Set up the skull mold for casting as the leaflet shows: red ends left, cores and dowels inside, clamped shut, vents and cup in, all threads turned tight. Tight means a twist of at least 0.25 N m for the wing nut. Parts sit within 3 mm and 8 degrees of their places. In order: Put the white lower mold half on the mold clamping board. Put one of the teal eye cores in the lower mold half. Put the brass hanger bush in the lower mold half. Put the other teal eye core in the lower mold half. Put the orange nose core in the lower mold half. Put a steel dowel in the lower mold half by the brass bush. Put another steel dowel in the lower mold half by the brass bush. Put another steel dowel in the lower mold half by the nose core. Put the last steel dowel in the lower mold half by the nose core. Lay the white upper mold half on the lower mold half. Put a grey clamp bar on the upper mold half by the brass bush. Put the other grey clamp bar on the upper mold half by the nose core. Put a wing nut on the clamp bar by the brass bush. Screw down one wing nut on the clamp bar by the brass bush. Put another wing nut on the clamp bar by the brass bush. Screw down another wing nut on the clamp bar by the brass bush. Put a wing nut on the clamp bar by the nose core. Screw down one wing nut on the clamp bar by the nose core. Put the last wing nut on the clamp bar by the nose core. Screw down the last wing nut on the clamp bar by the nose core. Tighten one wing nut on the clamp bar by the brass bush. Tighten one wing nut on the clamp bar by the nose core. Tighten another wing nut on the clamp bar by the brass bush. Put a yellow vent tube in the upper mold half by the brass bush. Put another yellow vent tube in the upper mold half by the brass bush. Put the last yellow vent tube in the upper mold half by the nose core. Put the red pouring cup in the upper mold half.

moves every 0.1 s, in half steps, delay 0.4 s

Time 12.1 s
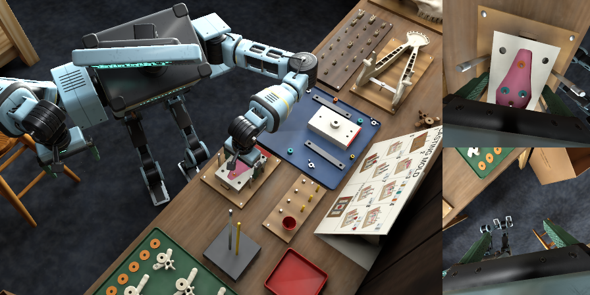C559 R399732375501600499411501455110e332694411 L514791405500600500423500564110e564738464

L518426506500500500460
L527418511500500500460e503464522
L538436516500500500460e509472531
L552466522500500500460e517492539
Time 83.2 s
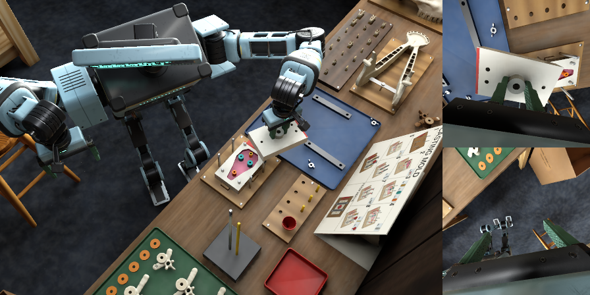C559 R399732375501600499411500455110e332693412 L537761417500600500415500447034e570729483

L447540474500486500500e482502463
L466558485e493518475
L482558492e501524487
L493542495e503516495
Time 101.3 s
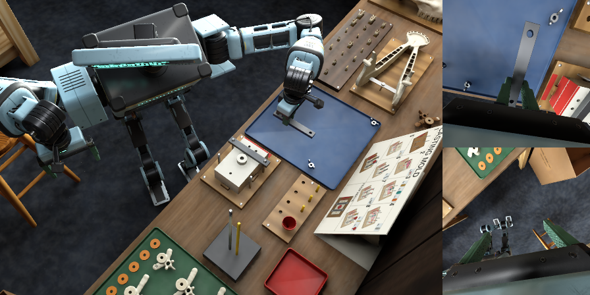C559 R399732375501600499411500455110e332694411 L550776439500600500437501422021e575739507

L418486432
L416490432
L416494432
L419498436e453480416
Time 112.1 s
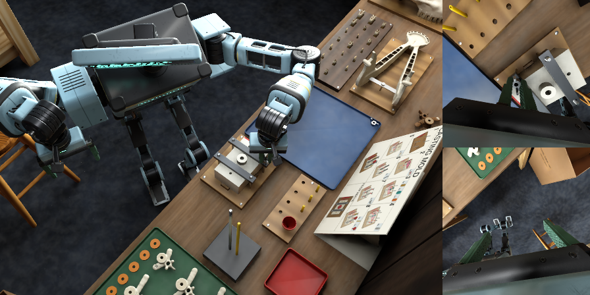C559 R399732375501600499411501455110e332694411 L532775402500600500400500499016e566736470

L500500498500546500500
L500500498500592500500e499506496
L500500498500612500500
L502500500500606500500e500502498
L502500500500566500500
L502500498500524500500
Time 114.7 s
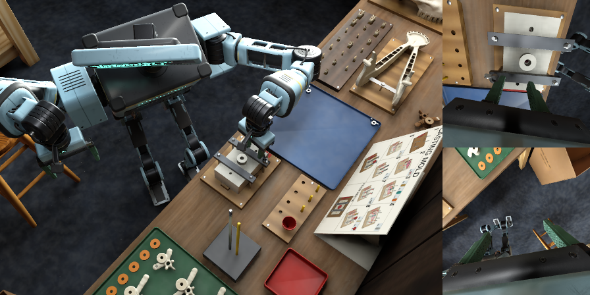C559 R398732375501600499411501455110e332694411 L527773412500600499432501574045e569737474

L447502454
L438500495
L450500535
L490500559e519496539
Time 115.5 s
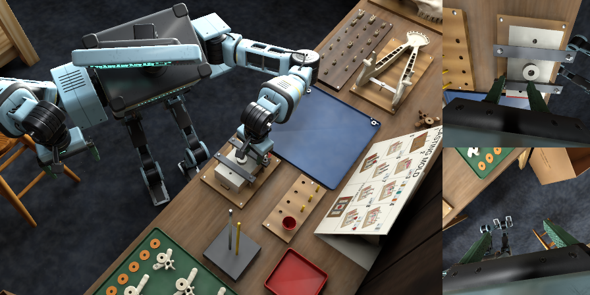C559 R399732375501600499411501455110e332694411 L523774408501600500432501574046e566736469

L507502437
L465502444
L438500468e473486453
L440500509
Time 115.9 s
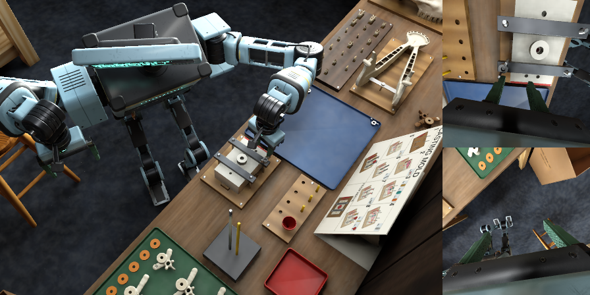C559 R399732375501600499411500455110e332694411 L533774407500600500432500573045e569738475

L463500545
L505500562
L541500557
L560500524
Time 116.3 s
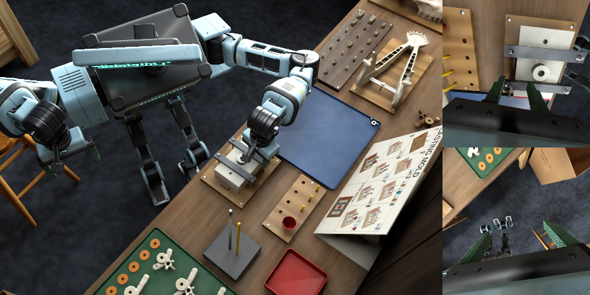C559 R398732375501600499411501455110e332694411 L523774404501600500432501573046e565736466

L560502485
L530502451
L492502436e477492450
L455502450e472488445
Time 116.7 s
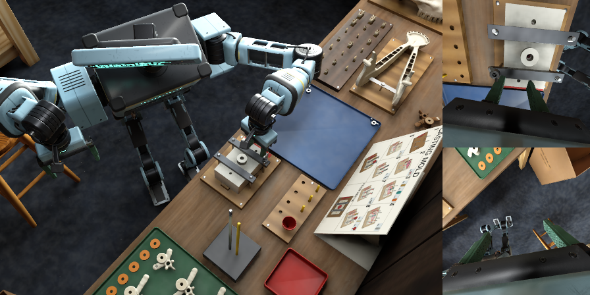C559 R399732375501600499411501455110e332694411 L529774412500600499432501574045e570738476

L434500479e477490458
L445502522e497498495
L475498554e515498530
L520500563e529504557
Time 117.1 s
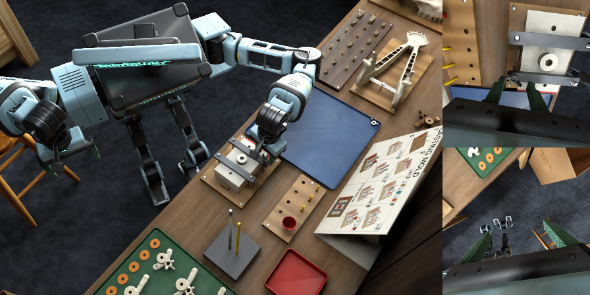C559 R399732375501600499411500455110e332693411 L527774402500600500432500573046e566737468

L553500548
L564500511
L554500476
L533486472
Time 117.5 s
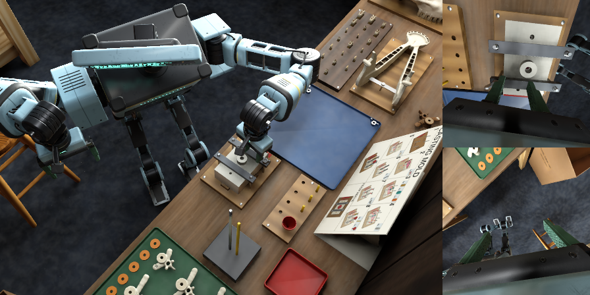C559 R398732375501600499411501455110e332694411 L526774411501600499432501574046e568737472

L514474487
L502478500
hold
hold
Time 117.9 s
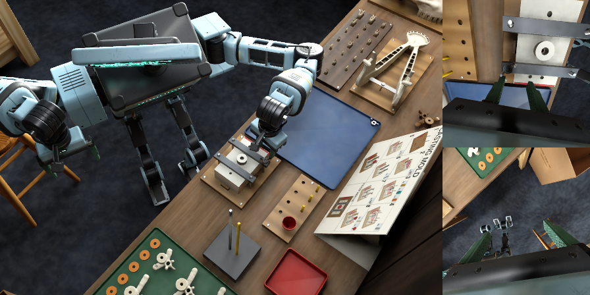C559 R399732375501600500411501455110e332693411 L535772409500600500432500573046e569738475

L500500498
L500498502
L507494513
L516490529500500500486
L532490554500498500500
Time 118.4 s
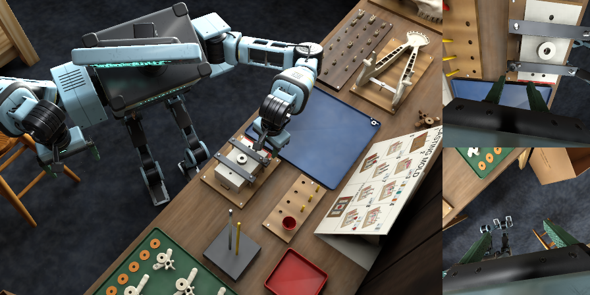C559 R399732375501600499411501455110e332693411 L535770409500600500432500573046e569737475

L543492577e524502583
L550498590500496500500
L551502593500494500500
L551506593500494502500
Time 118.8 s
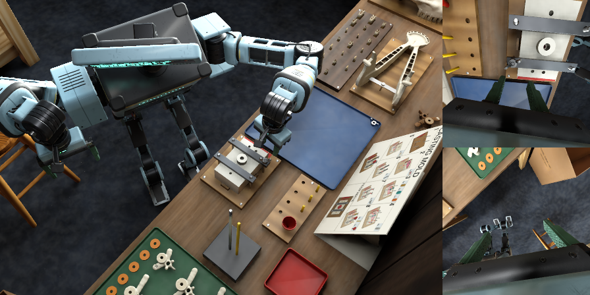C559 R399732375501600499411501455110e332693411 L538769415501600500432501573032e571737481

L553510593502494502500
L553514593502494500500
L551516593500494500500
L550520591500494500500
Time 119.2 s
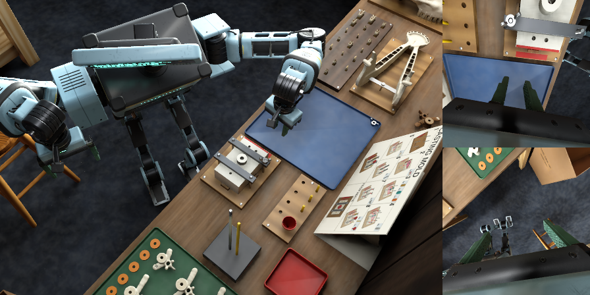C559 R399732375501600499411501455110e332694411 L550769434500600499429501571032e575740503

L550522591502494500500
L550524591502494500500
L552526591500494500500
L550530590500494500500e459520586
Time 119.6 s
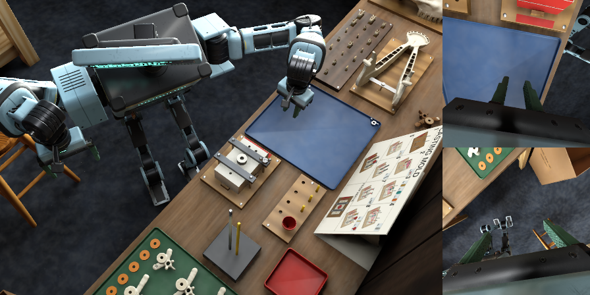C559 R399732375501600499411501455110e332694411 L561773454500600499426501567032e574745526

L548534588e458524579
L547536584500496500500
L543538577
L533534556502498500500e465498544
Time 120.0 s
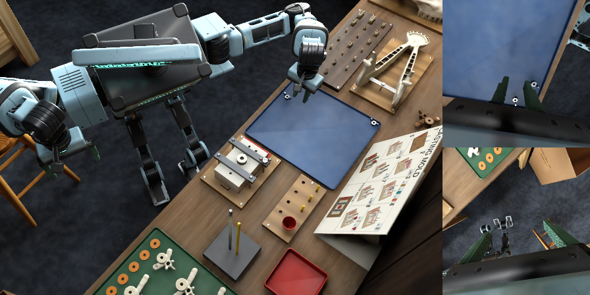C559 R399732375501600499411501455110e332694411 L571777471500600499423501564032e566750547

L520524537e477494527
L510512516e488494513
hold
hold
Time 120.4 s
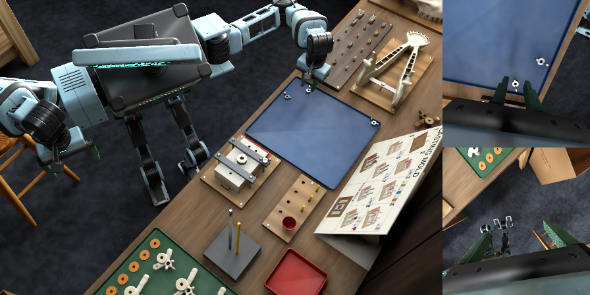C559 R399732375501600499411501455110e332694411 L581786490500600499422500562032e556753560

hold
L500520500500506500500
L500542500500510500500
L500548500500508500500
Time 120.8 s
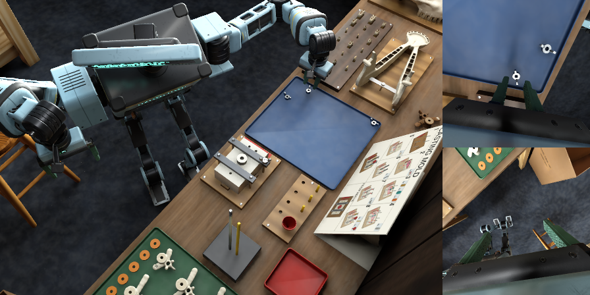C559 R399732375501600499411501455110e332694411 L582788492500600500422500562032e555752562

L500540500
L500524500
hold
hold
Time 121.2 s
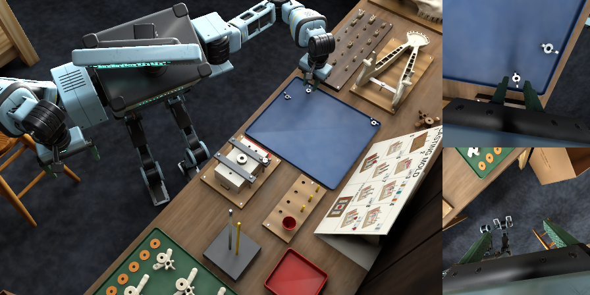C559 R399732375501600499411501455110e332694411 L582793492500600500425500566032e554752563

L500500500500500500468
hold
hold
hold
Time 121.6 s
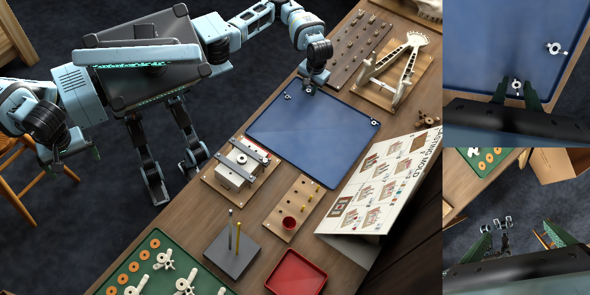C559 R399732375501600499411501455110e332694411 L582798492500600500425500566032e554751563

L500498500
L500490500
L497480497
L488470484
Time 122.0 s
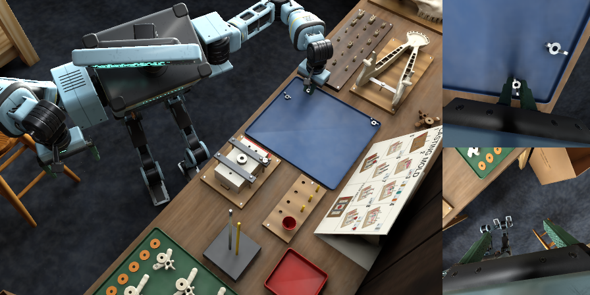C559 R399732375501600499411501455110e332694411 L582798492500600500425500566016e554751563

L475462471e520502477
L461452451e531504465
L447448436
L437456424500498500500
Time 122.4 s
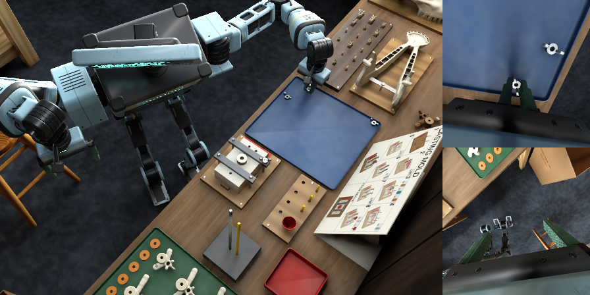C559 R399732375501600499411501455110e332694411 L581793490500600500425500566016e554751562

L429468419
L425474418
L423476418498498502500
L424476420
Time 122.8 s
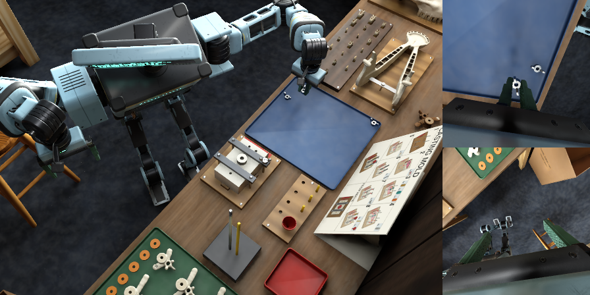C559 R399732375501600499411500455110e332694411 L571784478501600500425501566016e563750552

L424474422500498500500
Re500500500 L420476423500498500500e525476388
L417478426e514468386
L415480428498498502500
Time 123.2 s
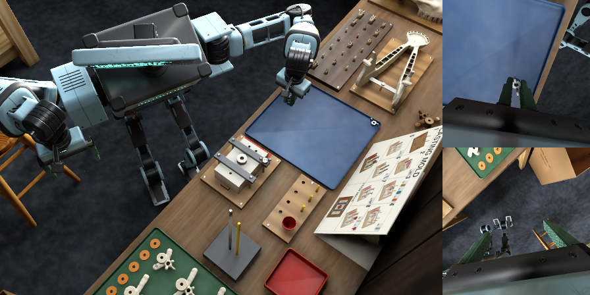C559 R399732375501600499411500455110e332694411 L552777458500600500424500565016e572747532

L413482429498498502500
L413484429500498500500
L412488431500498500500
L412496435e471476392
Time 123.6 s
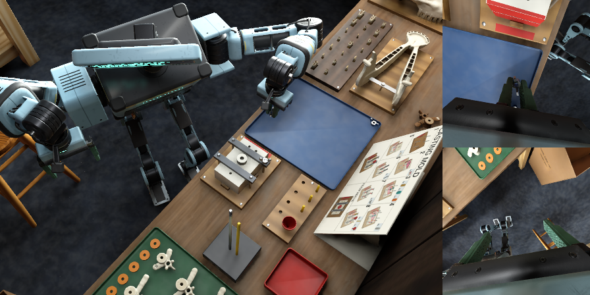C559 R399732375501600499411500455110e332694411 L534773443500600500423500564016e576742507

L418500440e467478405
L437504452e470488425
L459508470e481492457
L481506486e492498481
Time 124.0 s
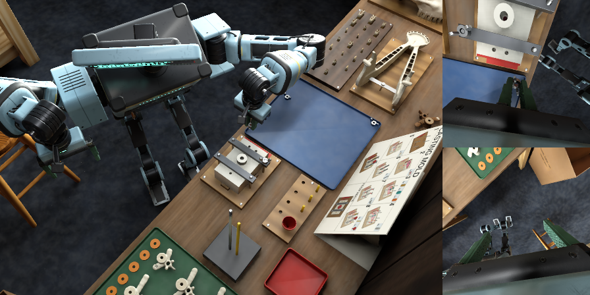C559 R399732375501600499411500455110e332694411 L515771428500600500422500563016e571736481

L495500495498498500500
hold
hold
hold
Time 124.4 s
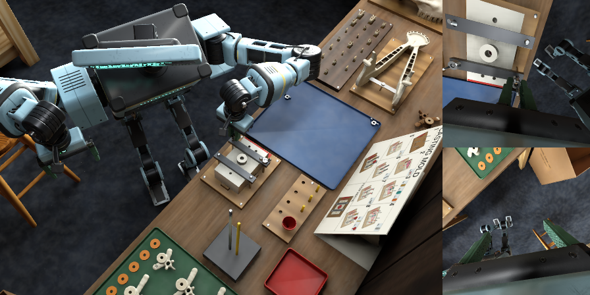C559 R399732375501600499411500455110e332694411 L507772423500600500422500563016e566734470

L500504502
L500510502
L500512502
L500510502
L500510500
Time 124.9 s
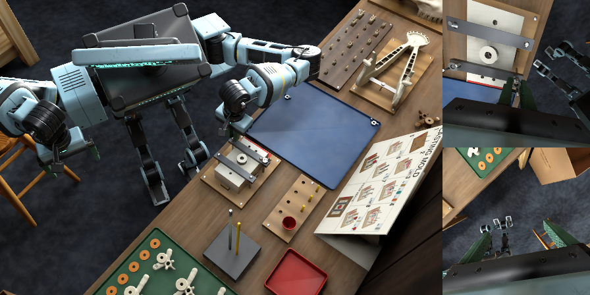C559 R399732375501600499411501455110e332693411 L507772423500600499422500562016e566735470

L500512500
L500512500
L502512500500508500500
L500500500500500500500
